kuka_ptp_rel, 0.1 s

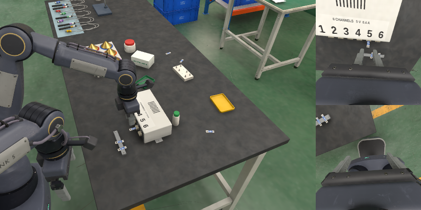R joints -47 22 6 98 -14 77 58, 306 37 188, 0 0 -100, 0 -100 0, 110. L joints 6 24 0 88 -22 67 19, 485 307 96, 0 0 -100, 27 -96 0, 26. Torso joints 405. Base. Camera 492 -321 784, 11 70 -70, 99 -14 1

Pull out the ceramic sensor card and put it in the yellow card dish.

L: PTP_REL {A1 0.42, A2 0.87, A3 -0.21, A4 0.57, A5 0.01, A6 -1.29, A7 -0.07}
L: GRIP(21.5)
